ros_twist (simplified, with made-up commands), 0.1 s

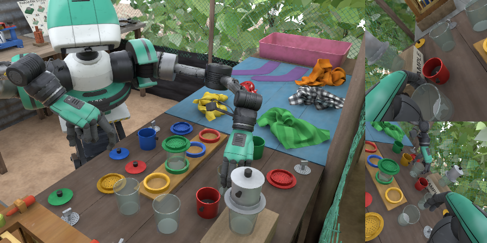R 563 -83 224, 0 0 -100, 51 86 0, 81, tips 15 -1 125, 24 95 126, 6 96 126, -10 40 66, -21 39 59. L 670 265 69, 0 -1 -100, -72 70 -1, 60, tips 15 -8 125, 24 -83 125, 6 -82 125, -10 -40 61, -21 -40 55. Base. Camera 1230 -140 649, -78 36 -51, 42 91 -1

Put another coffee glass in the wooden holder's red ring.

right_twist: {linear: {x: 0.000, y: 0.000, z: 0.000}, angular: {x: 0.00, y: 0.00, z: 0.00}}
right_gripper: {position: 0.082}
right_thumb: {thumb_x: 0.000, thumb_y: 0.000, thumb_z: 0.000}
right_index: {index_x: 0.000, index_y: 0.000, index_z: 0.000}
right_middle: {middle_x: 0.000, middle_y: 0.000, middle_z: 0.000}
right_ring: {ring_x: 0.000, ring_y: 0.000, ring_z: 0.000}
right_little: {little_x: 0.000, little_y: 0.000, little_z: 0.000}
left_twist: {linear: {x: -0.008, y: -0.005, z: 0.099}, angular: {x: 0.00, y: 0.01, z: -0.09}}
left_gripper: {position: 0.045}
left_thumb: {thumb_x: 0.000, thumb_y: 0.000, thumb_z: 0.000}
left_index: {index_x: 0.000, index_y: 0.000, index_z: 0.000}
left_middle: {middle_x: 0.000, middle_y: 0.000, middle_z: 0.000}
left_ring: {ring_x: 0.000, ring_y: 0.000, ring_z: 0.000}
left_little: {little_x: 0.000, little_y: 0.000, little_z: 0.000}
cmd_vel: {linear: {x: 0.000, y: 0.000}, angular: {z: 0.00}}
